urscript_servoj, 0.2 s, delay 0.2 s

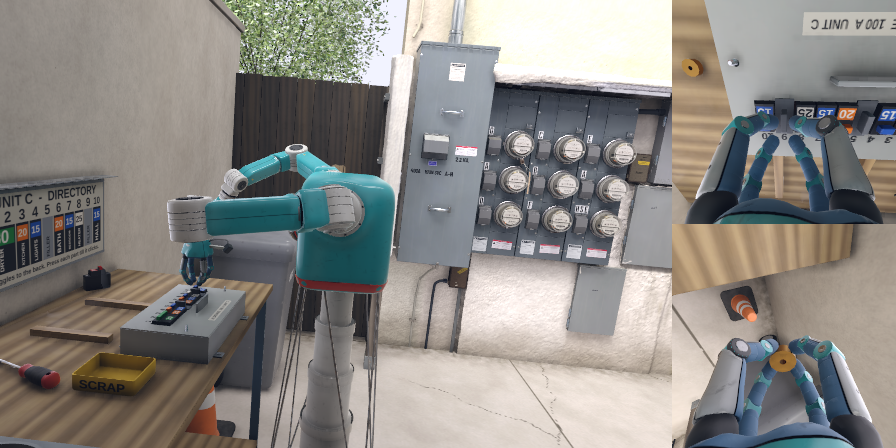R joints 94 83 -102 114 -108 58 -63, 502 -386 182, 44 -11 -89, 44 -84 32, 20, tips 0 -18 123, 16 0 123, 0 16 123, -18 0 122. L joints 78 35 -74 102 -98 85 -146, 414 70 114, 2 -4 -100, -67 74 -4, 20, tips 0 17 123, 17 0 123, 0 -17 123, -17 0 123. Torso joints 500. Base. Camera 51 1288 521, -2 -99 -17, -100 0 9
servoj([1.6442, 1.4473, -1.7805, 1.9944, -1.8807, 1.0047, -1.0936]) # right
rq_move(214) # right
set_thumb([0.000, -0.018, 0.123]) # right
set_index([0.016, 0.000, 0.123]) # right
set_middle([0.000, 0.016, 0.123]) # right
set_ring([-0.018, 0.000, 0.122]) # right
servoj([1.3596, 0.6102, -1.2943, 1.7869, -1.7069, 1.4752, -2.5446]) # left
rq_move(214) # left
set_thumb([0.000, 0.017, 0.123]) # left
set_index([0.017, 0.000, 0.123]) # left
set_middle([0.000, -0.017, 0.123]) # left
set_ring([-0.017, 0.000, 0.123]) # left
set_torso([0.500])
set_base([0.000, 0.000, 0.0000])

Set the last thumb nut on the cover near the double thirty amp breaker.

rq_move(243) # right
set_thumb([0.000, 0.004, 0.109]) # right
set_index([-0.017, 0.002, 0.097]) # right
set_middle([-0.003, -0.018, 0.096]) # right
set_ring([0.015, 0.002, 0.098]) # right
servoj([1.3651, 0.5698, -1.2963, 1.7932, -1.7313, 1.4739, -2.4170]) # left
rq_move(177) # left
set_thumb([0.000, 0.026, 0.123]) # left
set_index([0.026, 0.000, 0.123]) # left
set_middle([0.000, -0.026, 0.123]) # left
set_ring([-0.026, 0.000, 0.123]) # left
set_base([0.000, 0.000, -0.0002])
